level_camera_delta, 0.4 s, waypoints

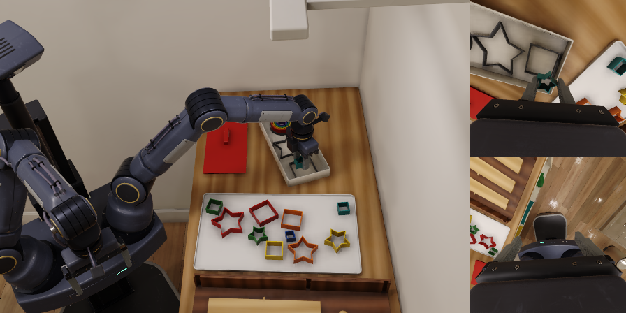R -377 1048 606, 0 100 0, -85 0 -53, 110. L 116 1278 1118, 0 100 0, 48 0 -88, 39. Base. Camera 1358, -6 74 67, 100 8 0

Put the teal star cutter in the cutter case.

R500500501500500500500 L483502597500499500494 B500500499
